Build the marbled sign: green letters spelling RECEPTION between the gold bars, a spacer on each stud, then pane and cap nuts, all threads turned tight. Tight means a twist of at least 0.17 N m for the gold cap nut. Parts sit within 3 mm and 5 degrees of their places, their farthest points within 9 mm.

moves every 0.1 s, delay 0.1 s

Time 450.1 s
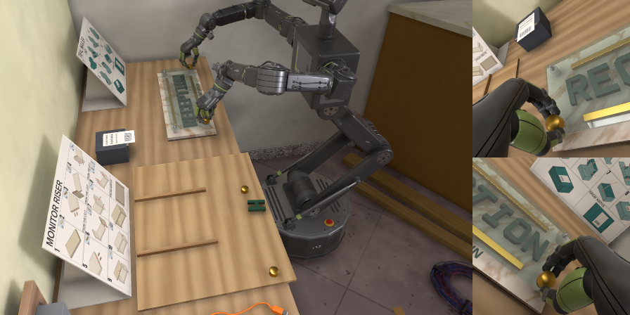C541 R447730692501600500401501483019t514530624i524565625m506564625r490541557l478541552e534676739 L472731578500600501594500534018t517470624i523437625m507435625r490459557l479459552e534657520

R501498498501542501500t504513496 L501498496501541500500t497485496i499506499m499506498r500499499e519506473
R501498498501543500500i499492498m500494498r500502499 L500498496501542500500t497484495i499507498m499507498r500499499e518505477
R500498498501541500500t503512497 L500498496501540500500t497485495e513506483
R500497498501536500500 L500498496501535501500t497487496r500499499e508509488
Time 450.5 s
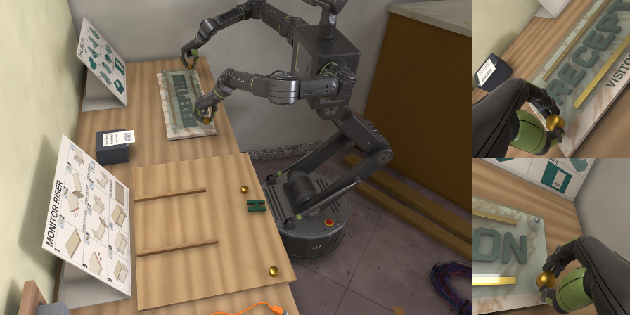C541 R447730692500600499410500544019t515530624i524565625m506564625r490543556l478542551e525674732 L473730578500600500596500472018t516469624i523437625m506434625r490458556l478459551e541660510

R500498499501534500500 L499498497501533501500t497488496i499506498e504514491
R500498499501533499500 L498498497501532501500t497489496m500507497
R500498498501533499500t503512497i499494498m500495498 L498497497501533500500e498532494
R500498499501534500500t503511497m500496498 L499497497501534500500t498488496m500506498
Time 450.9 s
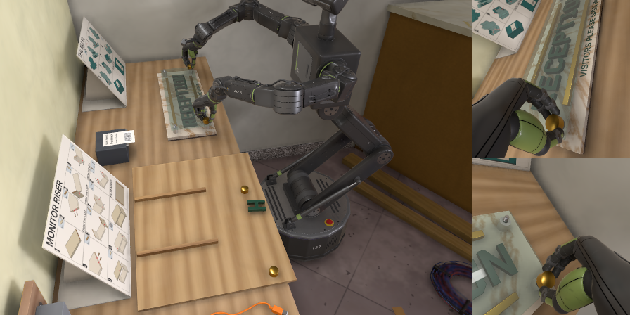C541 R447730692500600500443501582019t515530624i524564625m506564625r490543556l478542551e516673723 L473731577499600500570501429019t516469624i523437625m506435625r490457556l478459551e542668507

R500498499501537500500 L498497497501536500500t498485495i499506498m500507497
R500498499500542500500e477500469 L498497498500541501500t498484495i499507498m500508497
R500498499500546499500t503513496i499493498m500495498e478490464 L498497498501546501500i499508498
R501498499501549499500t503514496m500494498e478485459 L498497499501549500500t498483495m500509497
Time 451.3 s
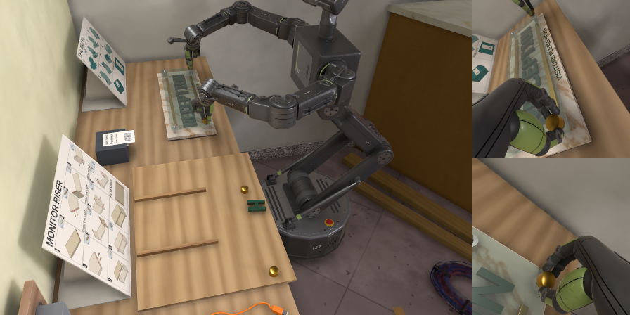C541 R447730692500600499498501600019t515530624i524564625m506564625r490543556l478542551e507672711 L473731577499600500520500402018t516469624i524437625m506434625r490457556l478459551e536679513

R501498500501551499500t503516496i498491498m500493498e481489459 L498497499501550500500t498484495
R500498500501550500500t503516495e484496461 L498497500500549500500
R500497500501545500500t502516495e488504466 L499497500500545500500t497487495i499507498m499508497
R501498500501532500500t502514496e491505474 L499496501500533500500t497488496
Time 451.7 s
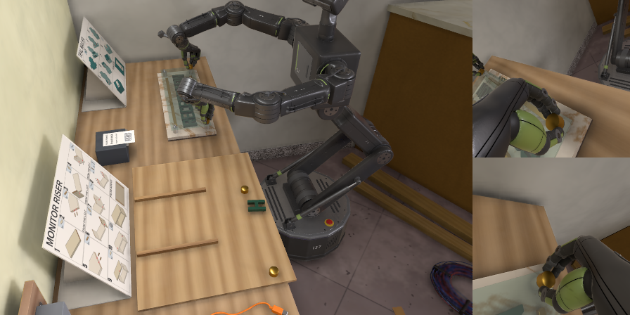C541 R447730691500600500566500575019t515530624i524565625m506564625r490543556l478542551e500670695 L473731577500600501449500414018t516468624i524437625m507434625r490457556l478459551e524681532

R501498500500520500500t502512497i499492498m500494498e495502482 L500496501500520500500t497489496i499506498
R501497500500509500500t503511497i499493498m500495498 L500496501500509500500m500507497
Rt503510497i499494498m500496498 L500497501500503500500
R502498500500500500500t503509498
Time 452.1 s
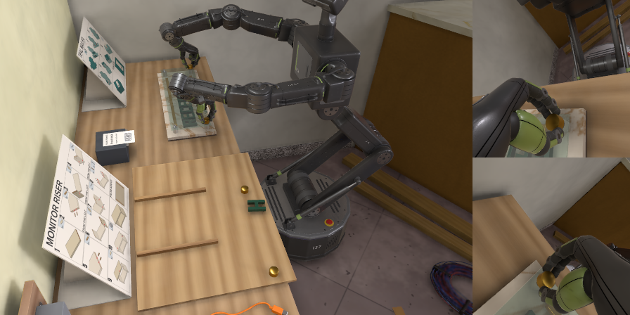C541 R447729691500600500583500555019t515530624i524564626m507564625r490543556l478542551e498670691 L472731577500600501428500431019t516469624i524436625m506434625r490457556l478459551e522681538

Rt502508498 Lt497487496i498508498m499509497
Rt502509498 Lt498486496m499510497
Rt502511497 Lt498486495
R501498500 Li499508497
Lt498487496m500509497
R501497501
Rt502512497i499493498
hold
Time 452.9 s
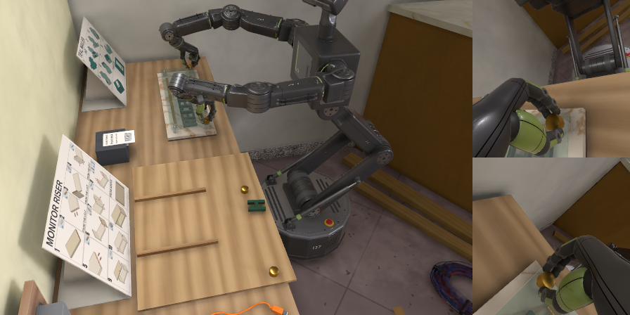C541 R447729692500600500583500555020t515529624i523564625m507564625r490543556l478542551e498670691 L473731577500600501427500431018t515469624i524437625m507434625r490457556l478459551e522681538

hold
R501498501500499500500t502508498i500495499m500496499 L500496501501498500500t498491497i499505499m500506498
R501497501500496500500t501502500i500499500m500499500 L500497501501495500500t499497499i500501499m500502499
R501497501500490500500t500499500i500501500m500501500 L500497501500490500500t500501500i500499500m500499500
R501498501500483501500t500497500i499503500m500503500 L501497501500483500500t500503500i500497500m500497500
R501498500500470501500t500496500i500504500m500504500e507485515 L501498500500470500500t500503500m500497500
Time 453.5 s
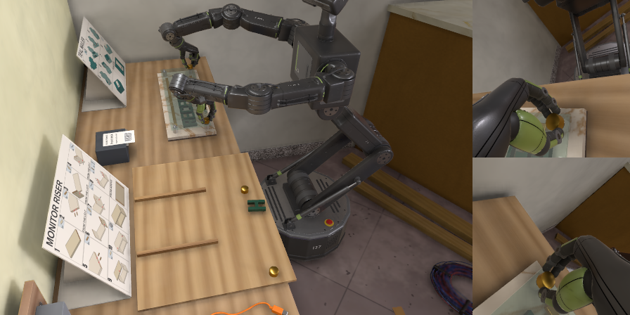C541 R446729692501600500577500564023t514528624i524566626m506565626r490543556l478542551e499668694 L472731577500600501435500424022t516470624i525435625m507432625r490457556l478459551e523681533

R502498499500459500500i500503500 L501498499501457500500
R503498499500452500500r500499501l500499501e514481525 L502498499501451500500i500499500m500501500e527497454
R503499499500450500500r500499502l500500503 L503499499501449499500
R502499499499450500500r500498506l500499504e519494533 L503499499501449499500e526487464
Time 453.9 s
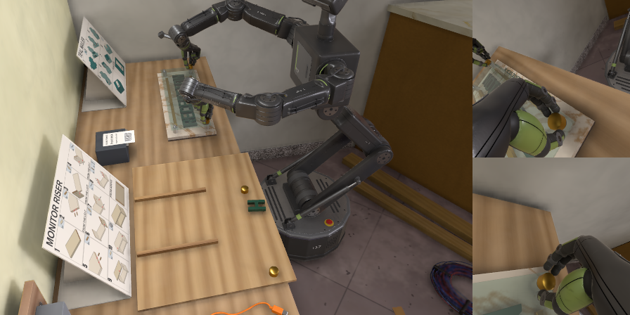C541 R446729692500600500524500597029t514525624i524569626m507569626r490542556l478541552e506660705 L472731577499600500493500400026t516472624i525432625m507430625r490457556l478459551e534680515

R501499499499452500500r500499504l501497504e520505537 L502499500501451500500t500502500r500501501l500501501e524477475
R501499499500458500500r500497504l501498505 L501499500501457500500i499500500r500501502l501502502
R501499500500464501500r500498503 L501499500501464500500l501502502e510474494
R501499499500468501500r500499503e519508526 L501499500500467500500t500501500i499499500m500499500r500501505l501501505
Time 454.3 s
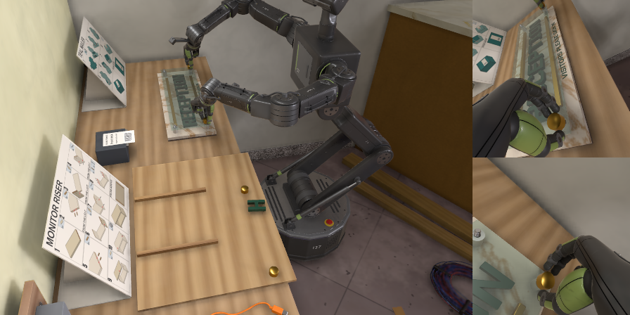C541 R447729692500600500458500591030t514524624i524569626m507569626r490540562l478539557e515662719 L472731577500600501557501418027t516474624i524432625m507431625r490458557l479460552e542669507

R501499499499469500500l500500502 L501499500500467500500t500501500
R502499500499469500500e520515524 L501500500500468499500e499484506
R501498501500469501500r500501501 L501499500500469499500r500500502l500500502e496495506
R501499501500467500500r500501501 L501499499500466500500r500500502l500500502
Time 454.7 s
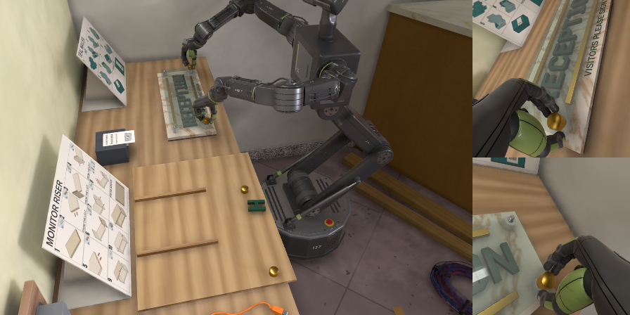C541 R447729692500600500421500561030t514524624i524569626m507569626r490539565l478539560e524667730 L473731577500600501588500453029t515475624i524431625m507430625r490459562l479461557e542661509

R501498499500463500500r500501501 L500498499500461501500r500500502
R502498499500460501500 L500498500500458501500t500501501r500500502l500500502
R502499500499460501500 L500498501500459500500r500500502
R501499501499461500500 L501499500500461500500e480495529
